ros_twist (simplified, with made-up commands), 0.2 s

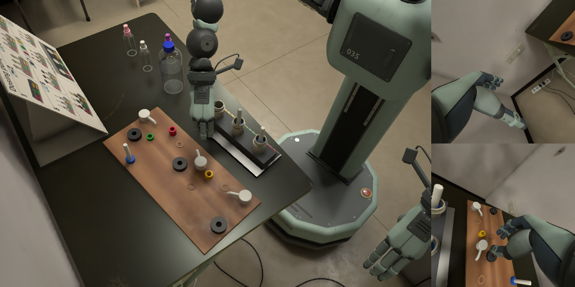R 505 -166 145, 1 2 -100, 71 71 2, 23, tips 13 22 105, 20 57 106, 6 57 105, -8 34 55. L 486 281 216, 0 0 -100, -100 0 0, 81, tips 13 10 103, 18 -89 104, 3 -89 105, -11 -90 102. Base. Camera 845 208 827, -39 -40 -83, -73 69 1

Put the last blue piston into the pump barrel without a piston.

right_twist: {linear: {x: 0.177, y: -0.154, z: -0.018}, angular: {x: -0.03, y: 0.02, z: 0.00}}
right_gripper: {position: 0.023}
right_thumb: {thumb_x: 0.000, thumb_y: 0.000, thumb_z: 0.000}
right_index: {index_x: 0.000, index_y: 0.000, index_z: 0.000}
right_middle: {middle_x: 0.000, middle_y: 0.000, middle_z: 0.000}
right_ring: {ring_x: 0.000, ring_y: 0.000, ring_z: 0.000}
left_twist: {linear: {x: 0.000, y: 0.000, z: 0.000}, angular: {x: 0.00, y: 0.00, z: 0.00}}
left_gripper: {position: 0.081}
left_thumb: {thumb_x: 0.000, thumb_y: 0.000, thumb_z: 0.000}
left_index: {index_x: 0.000, index_y: 0.000, index_z: 0.000}
left_middle: {middle_x: 0.000, middle_y: 0.000, middle_z: 0.000}
left_ring: {ring_x: 0.000, ring_y: 0.000, ring_z: 0.000}
cmd_vel: {linear: {x: 0.000, y: 0.000}, angular: {z: 0.00}}
